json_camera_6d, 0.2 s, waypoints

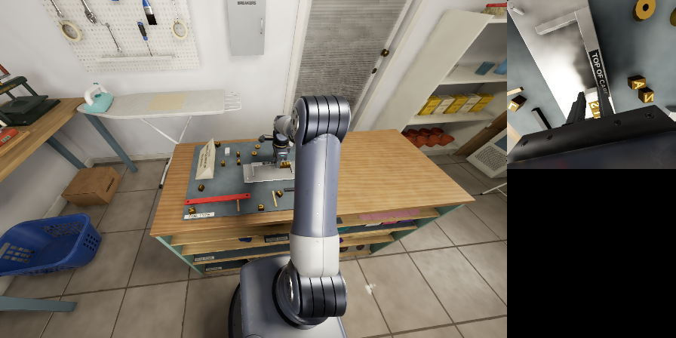R 117 -28 836, -1 66 75, -9 -75 66, 23. Base. Head -6 49. Camera 655, 0 -66 -75
{"arm": {"position": [0.117, -0.028, 0.836], "rotation": [-0.996, 0.061, -0.066, -0.090, -0.747, 0.658], "gripper": 0.023}, "base": [0.000, 0.000, 0.000], "head": [-0.111, 0.849]}

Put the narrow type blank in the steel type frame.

{"arm": {"position": [0.117, -0.026, 0.842], "rotation": [-0.996, 0.067, -0.059, -0.089, -0.748, 0.657], "gripper": 0.033}, "base": [0.000, 0.000, 0.000], "head": [-0.111, 0.849]}
